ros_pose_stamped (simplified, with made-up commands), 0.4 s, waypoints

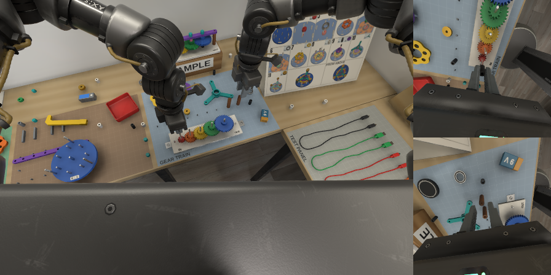R 550 -134 84, 0 0 -100, -95 -31 0, 27. L 389 87 107, 0 0 -100, -95 -30 0, 12. Base. Camera 111 -1 629, 42 0 -91, -1 -100 0
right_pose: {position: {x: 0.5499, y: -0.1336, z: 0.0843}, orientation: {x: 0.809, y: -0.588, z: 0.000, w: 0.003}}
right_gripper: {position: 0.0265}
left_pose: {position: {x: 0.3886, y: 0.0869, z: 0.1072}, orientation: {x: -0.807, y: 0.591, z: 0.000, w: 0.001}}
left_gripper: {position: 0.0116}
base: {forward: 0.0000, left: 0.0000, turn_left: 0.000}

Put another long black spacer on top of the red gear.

right_pose: {position: {x: 0.5497, y: -0.1336, z: 0.0836}, orientation: {x: 0.809, y: -0.588, z: 0.000, w: 0.003}}
left_pose: {position: {x: 0.3885, y: 0.0849, z: 0.1032}, orientation: {x: -0.807, y: 0.591, z: 0.004, w: 0.001}}
left_gripper: {position: 0.0003}
base: {forward: 0.0000, left: 0.0000, turn_left: -0.001}
